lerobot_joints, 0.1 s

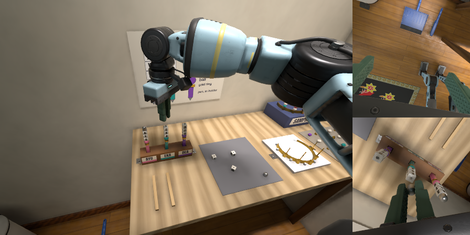R joints 141 20 -97 74 107 -95 -166, 587 -107 202, -1 -1 -100, -64 76 0, 13. L joints -1 125 43 98 119 -89 30, 489 381 245, 0 0 -100, 0 -100 0, 110. Torso joints 328. Base. Head -18 36. Camera 222 -27 464, 77 -25 -59, -31 -95 0
{"right_j1.pos": 140.9, "right_j2.pos": 19.6, "right_j3.pos": -97.3, "right_j4.pos": 73.8, "right_j5.pos": 107.2, "right_j6.pos": -94.5, "right_j7.pos": -166.3, "right_grip.pos": 12, "left_j1.pos": -0.9, "left_j2.pos": 125.0, "left_j3.pos": 42.6, "left_j4.pos": 98.2, "left_j5.pos": 118.9, "left_j6.pos": -89.3, "left_j7.pos": 30.2, "left_grip.pos": 100, "t1.pos": 328.3, "forward.pos": 0.0, "left.pos": 0.0, "turn_left.pos": 0.0, "pan.pos": -18.0, "tilt.pos": 36.1}

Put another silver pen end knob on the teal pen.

{"right_j1.pos": 140.6, "right_j2.pos": 19.7, "right_j3.pos": -97.4, "right_j4.pos": 74.2, "right_j5.pos": 107.0, "right_j6.pos": -94.2, "right_j7.pos": -166.2, "right_grip.pos": 7, "left_j1.pos": -0.9, "left_j2.pos": 125.0, "left_j3.pos": 42.6, "left_j4.pos": 98.3, "left_j5.pos": 118.9, "left_j6.pos": -89.3, "left_j7.pos": 30.2, "left_grip.pos": 100, "t1.pos": 328.3, "forward.pos": 0.0, "left.pos": 0.0, "turn_left.pos": 0.0, "pan.pos": -18.0, "tilt.pos": 36.1}
